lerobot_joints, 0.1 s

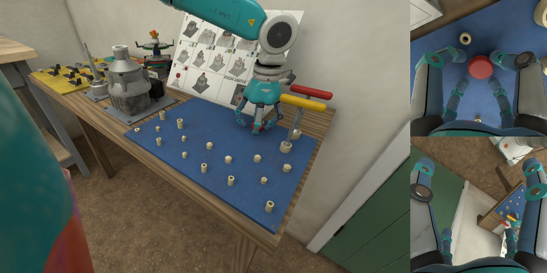R joints 121 70 -78 96 127 -109 -32, 382 -249 1301, 0 0 -100, 0 100 0, 126, tips 0 -73 123, 72 0 123, 0 72 123, -72 0 123. L joints 67 49 -82 83 -99 69 -9, 502 262 826, 1 1 -100, 54 -84 0, 45, tips 0 28 123, 30 0 123, 0 -30 123, -29 0 123. Torso joints 483. Base. Head 47 37. Camera 135 63 1090, 54 58 -61, 73 -68 0
{"right_j1.pos": 121.3, "right_j2.pos": 70.2, "right_j3.pos": -77.7, "right_j4.pos": 95.8, "right_j5.pos": 126.6, "right_j6.pos": -109.0, "right_j7.pos": -32.4, "right_grip.pos": 100, "right_thumb_x.pos": 0.0, "right_thumb_y.pos": -72.6, "right_thumb_z.pos": 123.2, "right_index_x.pos": 72.4, "right_index_y.pos": 0.0, "right_index_z.pos": 123.3, "right_middle_x.pos": 0.0, "right_middle_y.pos": 72.4, "right_middle_z.pos": 123.3, "right_ring_x.pos": -72.4, "right_ring_y.pos": 0.0, "right_ring_z.pos": 123.3, "left_j1.pos": 66.7, "left_j2.pos": 48.6, "left_j3.pos": -82.2, "left_j4.pos": 82.6, "left_j5.pos": -99.0, "left_j6.pos": 69.2, "left_j7.pos": -8.8, "left_grip.pos": 36, "left_thumb_x.pos": 0.0, "left_thumb_y.pos": 28.4, "left_thumb_z.pos": 122.9, "left_index_x.pos": 29.9, "left_index_y.pos": 0.0, "left_index_z.pos": 123.1, "left_middle_x.pos": 0.0, "left_middle_y.pos": -30.1, "left_middle_z.pos": 123.3, "left_ring_x.pos": -29.0, "left_ring_y.pos": 0.0, "left_ring_z.pos": 123.3, "t1.pos": 482.7, "forward.pos": 0.0, "left.pos": 0.0, "turn_left.pos": 0.0, "pan.pos": 47.2, "tilt.pos": 37.4}

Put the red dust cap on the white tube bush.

{"right_j1.pos": 121.3, "right_j2.pos": 70.3, "right_j3.pos": -77.7, "right_j4.pos": 95.9, "right_j5.pos": 126.6, "right_j6.pos": -109.0, "right_j7.pos": -32.3, "right_grip.pos": 100, "right_thumb_x.pos": 0.0, "right_thumb_y.pos": -72.5, "right_thumb_z.pos": 123.2, "right_index_x.pos": 72.3, "right_index_y.pos": 0.0, "right_index_z.pos": 123.3, "right_middle_x.pos": 0.0, "right_middle_y.pos": 72.3, "right_middle_z.pos": 123.3, "right_ring_x.pos": -72.3, "right_ring_y.pos": 0.0, "right_ring_z.pos": 123.3, "left_j1.pos": 66.7, "left_j2.pos": 48.7, "left_j3.pos": -82.2, "left_j4.pos": 82.7, "left_j5.pos": -99.0, "left_j6.pos": 69.2, "left_j7.pos": -8.8, "left_grip.pos": 35, "left_thumb_x.pos": 0.0, "left_thumb_y.pos": 28.4, "left_thumb_z.pos": 122.9, "left_index_x.pos": 28.6, "left_index_y.pos": 0.0, "left_index_z.pos": 123.3, "left_middle_x.pos": 0.0, "left_middle_y.pos": -29.2, "left_middle_z.pos": 123.0, "left_ring_x.pos": -30.2, "left_ring_y.pos": 0.0, "left_ring_z.pos": 123.7, "t1.pos": 482.7, "forward.pos": -0.3, "left.pos": 0.1, "turn_left.pos": 0.0, "pan.pos": 47.1, "tilt.pos": 37.4}
